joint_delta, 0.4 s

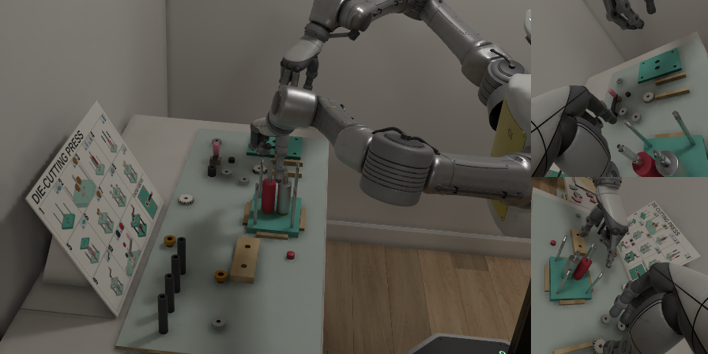R joints 93 81 -73 121 102 -54 13, 595 -206 233, 1 0 -100, 64 77 0, 29, tips 15 28 135, 25 73 136, 7 74 135, -11 44 71. L joints 97 55 -86 111 89 -41 22, 644 17 162, 3 -5 -100, -50 86 -5, 72, tips 9 9 133, 17 -110 135, 7 -47 80, -11 -44 71. Torso joints 588. Base. Camera 561 1412 958, 6 -86 -51, -99 -10 5

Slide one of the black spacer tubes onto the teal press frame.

R500500500500500500500501t499500500m500499500r500500500 L478529515448560482405475t503483501i500519501m500501501r500500500 B500500500
